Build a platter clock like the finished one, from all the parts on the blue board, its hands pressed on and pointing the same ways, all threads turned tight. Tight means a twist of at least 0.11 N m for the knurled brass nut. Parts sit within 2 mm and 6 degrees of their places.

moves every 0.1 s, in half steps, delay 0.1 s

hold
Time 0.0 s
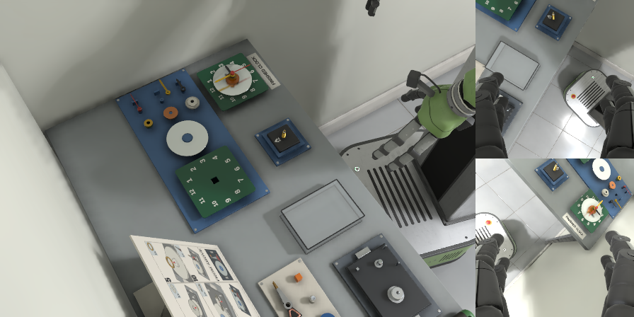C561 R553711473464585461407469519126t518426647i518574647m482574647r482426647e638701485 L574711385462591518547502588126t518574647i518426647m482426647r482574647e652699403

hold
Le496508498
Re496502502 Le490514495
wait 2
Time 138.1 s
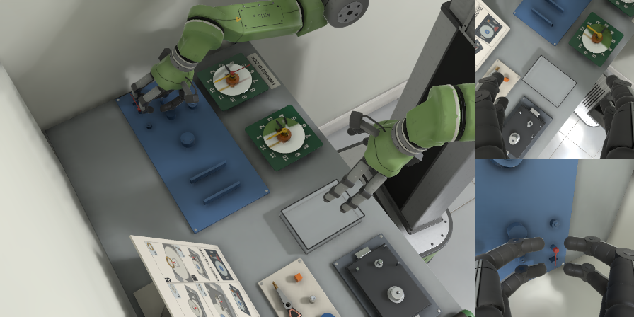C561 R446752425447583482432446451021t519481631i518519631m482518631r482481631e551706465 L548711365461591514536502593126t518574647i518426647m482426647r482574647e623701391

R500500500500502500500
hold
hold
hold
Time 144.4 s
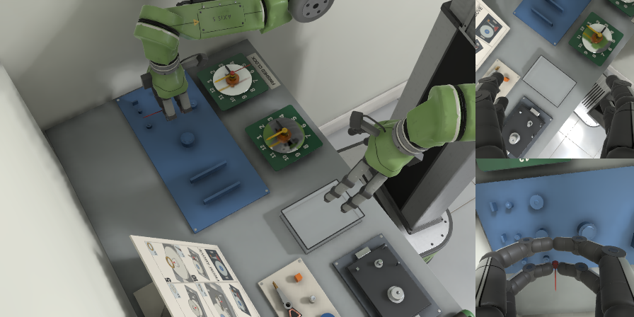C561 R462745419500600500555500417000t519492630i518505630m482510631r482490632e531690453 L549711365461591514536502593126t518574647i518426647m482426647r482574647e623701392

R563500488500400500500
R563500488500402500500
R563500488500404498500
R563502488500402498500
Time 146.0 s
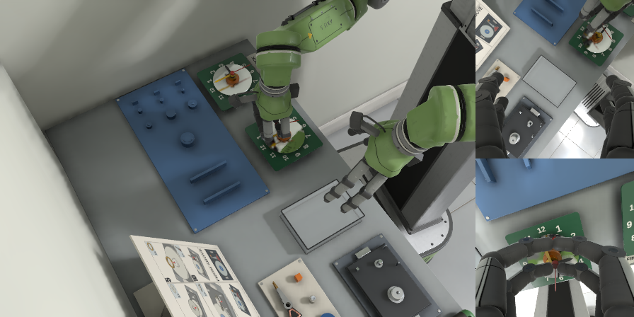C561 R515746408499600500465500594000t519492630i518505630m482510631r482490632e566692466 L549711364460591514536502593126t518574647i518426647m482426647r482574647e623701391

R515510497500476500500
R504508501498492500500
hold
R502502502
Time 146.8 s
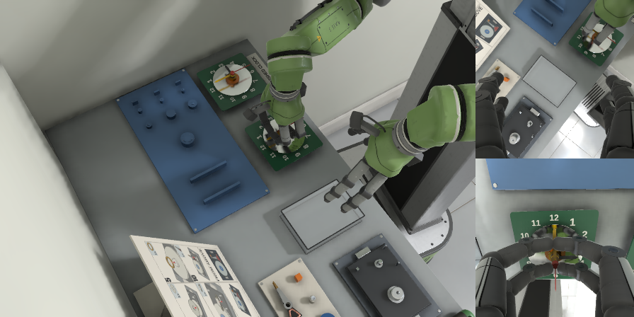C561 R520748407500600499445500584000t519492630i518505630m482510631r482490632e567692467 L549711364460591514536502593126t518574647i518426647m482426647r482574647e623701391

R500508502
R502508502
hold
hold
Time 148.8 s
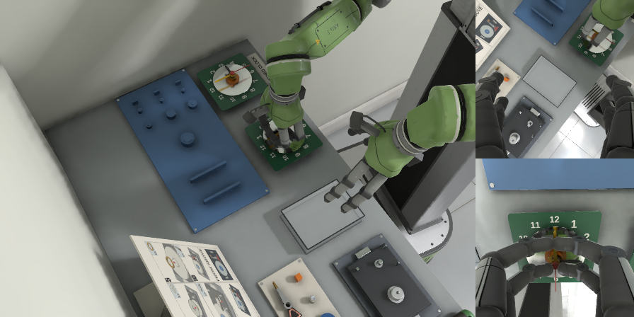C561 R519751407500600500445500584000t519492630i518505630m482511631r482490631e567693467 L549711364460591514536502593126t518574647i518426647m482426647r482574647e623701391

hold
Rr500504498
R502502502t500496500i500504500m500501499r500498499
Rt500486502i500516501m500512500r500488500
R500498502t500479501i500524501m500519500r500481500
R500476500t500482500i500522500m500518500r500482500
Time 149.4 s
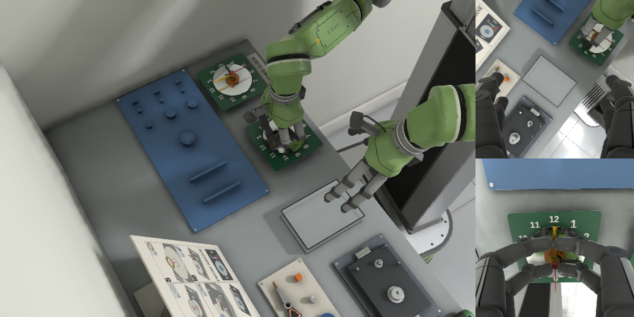C561 R520751407500600500445500584005t519488630i518509630m482512630r482488630e567693467 L549711364460591514536502593126t518574647i518426647m482426647r482574647e623701391

R502454502500500502500
R506438511492500509500m500505500
R508432522483500515500t500499500i500502500r500498500
R512440531473502521500
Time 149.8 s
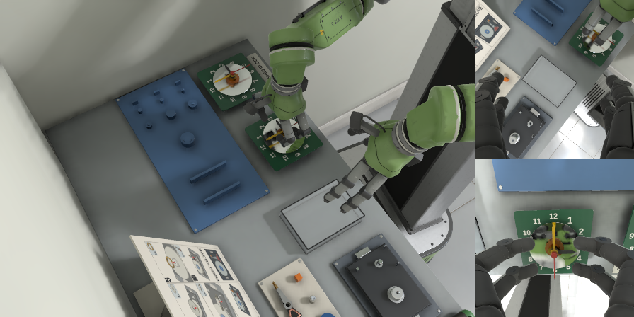C561 R520742408497600497445501584044t519470631i518530630m482530630r482470630e569691469 L549711364461591514536502593126t518574647i518426647m482426647r482574647e623701391

R513452537470502527500
R513462537470502527500
R510468532471500525500e567512576 Le500498500
R508476524478500520500
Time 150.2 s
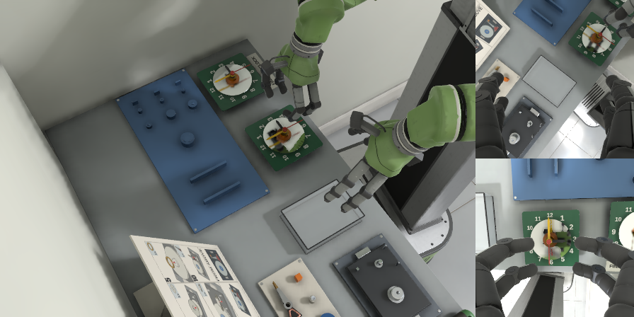C561 R522731414479595477445508583045t519469631i518531631m482530631r482470630e582692486 L549711365460591514536502593126t518574647i518426647m482426647r482574647e623701391

R505484515485502513500
R503492507493500507500
R502498502497500504500
hold
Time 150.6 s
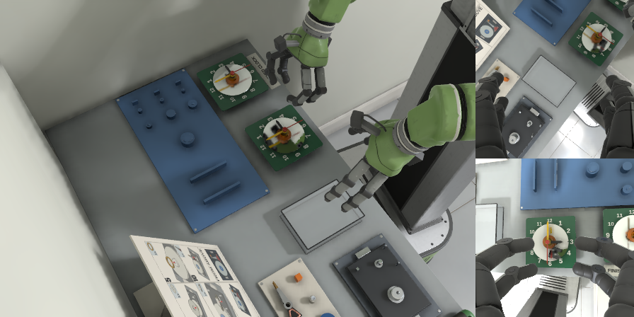C561 R522727418469589465444513582045t519469631i518531631m482530631r482470630e590692495 L549711365460591514536502593126t518574647i518426647m482426647r482574647e623701391

R502500500
hold
hold
hold
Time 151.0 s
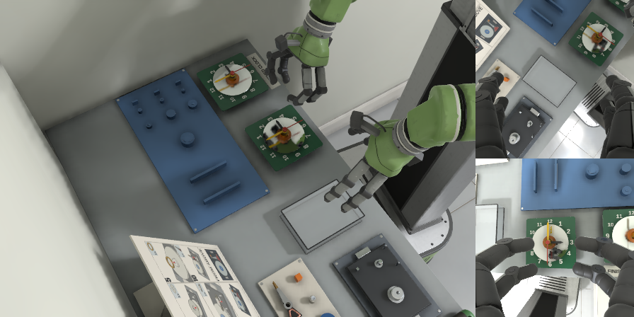C561 R522727418469588465445513582045t519469631i518531631m482530631r482470630e591692495 L549711365460591514536502593126t518574647i518426647m482426647r482574647e623701391

hold
R500500500
hold
hold
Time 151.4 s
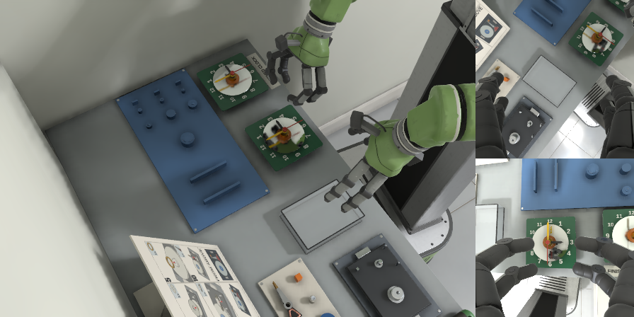C561 R522727418469588465445513582045t519469631i518531631m482530631r482470630e591692495 L549711365460591514536502593126t518574647i518426647m482426647r482574647e623701391

R500500500
done
